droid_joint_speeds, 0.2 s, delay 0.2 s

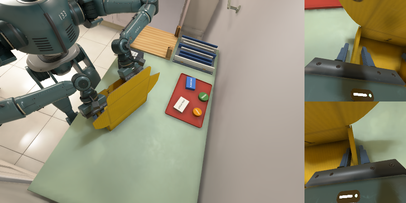R joints 86 27 -91 108 -128 88 -101, 513 -77 885, 55 -8 -83, 3 -99 11, 25. L joints 105 44 -105 120 64 -74 82, 492 156 927, 54 1 -84, 2 -100 0, 40. Torso joints 317. Base. Camera 804 -179 1554, -28 44 -85, 72 68 12

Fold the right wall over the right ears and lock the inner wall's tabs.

[0.21, 0.03, 0.16, 0.19, 0.25, 0.23, 0.00, 0.67, 0.01, 0.02, 0.00, 0.05, -0.01, -0.02, 0.03, 0.64, 0.001, 0.000, 0.000, 0.00]
